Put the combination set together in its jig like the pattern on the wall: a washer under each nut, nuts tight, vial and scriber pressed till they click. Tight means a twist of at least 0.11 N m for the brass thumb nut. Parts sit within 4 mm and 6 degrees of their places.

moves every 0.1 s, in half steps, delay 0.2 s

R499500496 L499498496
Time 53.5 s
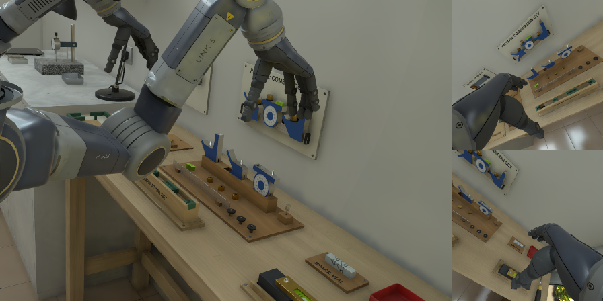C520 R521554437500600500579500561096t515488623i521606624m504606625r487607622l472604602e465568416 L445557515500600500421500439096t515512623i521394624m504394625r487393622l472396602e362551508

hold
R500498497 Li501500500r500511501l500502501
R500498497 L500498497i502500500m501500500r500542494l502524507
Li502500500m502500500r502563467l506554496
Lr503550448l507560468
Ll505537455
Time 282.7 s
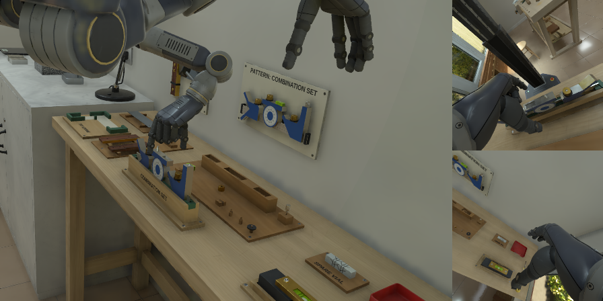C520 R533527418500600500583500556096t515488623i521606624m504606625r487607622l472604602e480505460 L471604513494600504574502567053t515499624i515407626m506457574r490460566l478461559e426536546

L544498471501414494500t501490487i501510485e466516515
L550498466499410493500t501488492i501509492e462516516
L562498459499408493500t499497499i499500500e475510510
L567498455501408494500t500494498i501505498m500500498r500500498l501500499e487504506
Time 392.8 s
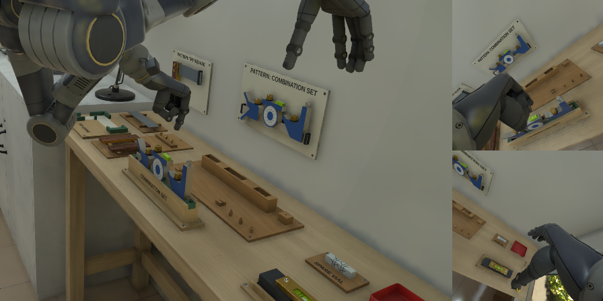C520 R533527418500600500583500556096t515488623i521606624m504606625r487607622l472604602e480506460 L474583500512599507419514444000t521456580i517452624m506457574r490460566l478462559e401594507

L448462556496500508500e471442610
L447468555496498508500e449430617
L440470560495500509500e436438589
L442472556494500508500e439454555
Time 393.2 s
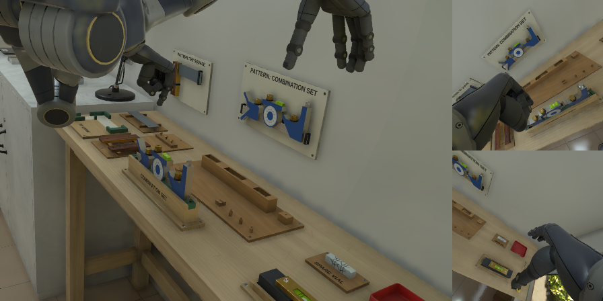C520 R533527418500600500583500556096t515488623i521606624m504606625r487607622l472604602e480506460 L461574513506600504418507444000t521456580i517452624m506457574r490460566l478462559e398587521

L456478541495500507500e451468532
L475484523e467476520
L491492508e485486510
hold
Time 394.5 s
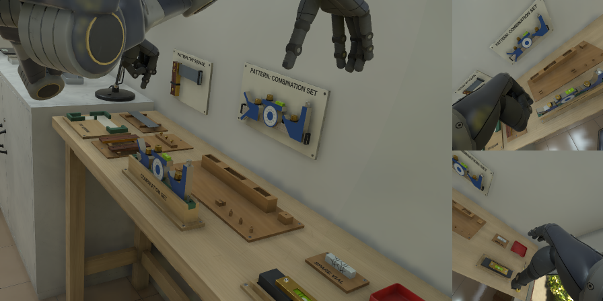C520 R533527418500600500583500556096t515488623i521606624m504606625r487607622l472604602e480506460 L450568525500600500417500444000t521456589i517445627m506457580r490461568l478462560e383575536

Lt498530502i502479496m500463510r499447519l492437520
Lt499513498i503490497m500478501r500467502l498458499
Lm500490499r500485498l500483494
Ll501493496
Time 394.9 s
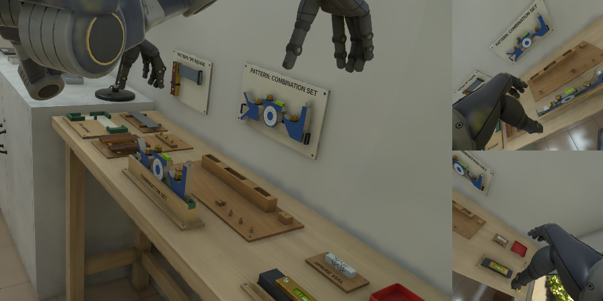C520 R533527418500600500583500556096t515488623i521606624m504606625r487607622l472604602e480506460 L450568525500600500417500444091t515507624i519398625m504404626r488408623l472414610e383575536

hold
Lr500499500
hold
hold
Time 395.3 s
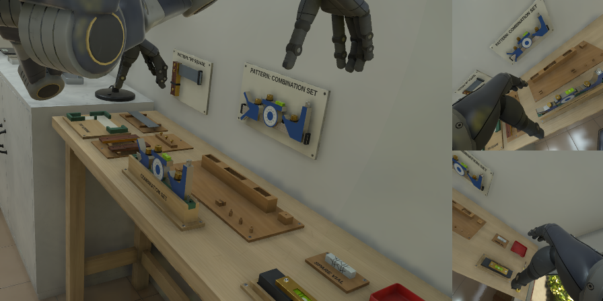C520 R533527418500600500583500556096t515488623i521606624m504606625r487607622l472604602e480506460 L450568525500600500417500444096t515512623i521398625m504394625r488394621l473398604e383575536

hold
hold
hold
hold
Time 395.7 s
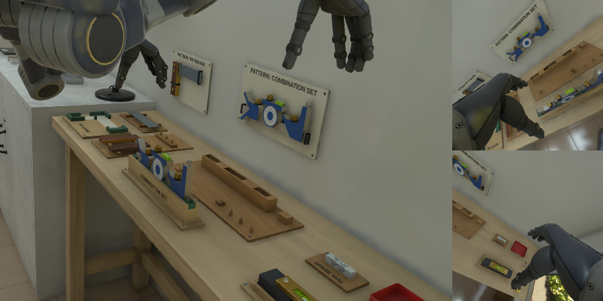C520 R533527418500600500583500556096t515488623i521606624m504606625r487607622l472604602e480506460 L450568525500600500417500444096t515512623i521398625m504394625r488393621l473398604e383575536

hold
hold
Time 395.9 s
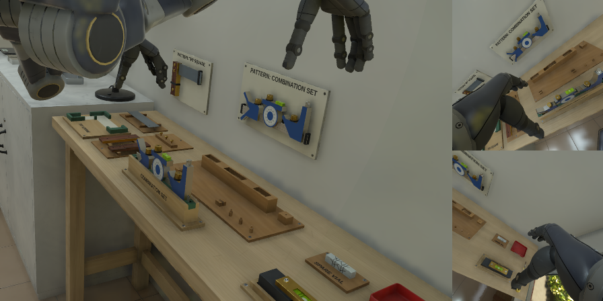C520 R533527418500600500583500556096t515488623i521606624m504606625r487607622l472604602e480506460 L450568525500600500417500444096t515512623i521398625m504394625r488393621l473398604e383575536

hold
hold
hold
hold
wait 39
done
